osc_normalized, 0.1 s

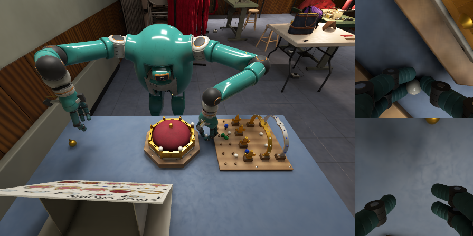R 576 -236 970, -1 -1 -100, -94 -34 1, 40, tips 0 -29 146, 12 28 147, -12 28 147. L 488 269 817, 0 1 -100, -60 -80 0, 8, tips 0 15 146, 12 -6 146, -12 -14 147. Base. Camera 993 180 1421, -72 -7 -70, -8 100 -2

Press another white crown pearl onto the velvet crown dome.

[0.000, 0.000, 0.000, 0.000, 0.000, 0.000, 0.36, 0.000, 0.000, 0.000, 0.000, 0.000, 0.000, 0.000, 0.000, 0.000, 0.000, 0.000, 0.000, 0.000, 0.000, 0.000, 1.00, 0.000, 0.000, 0.000, 0.000, 0.006, 0.000, 0.000, 0.009, -0.001, 0.000, 0.000, 0.000]
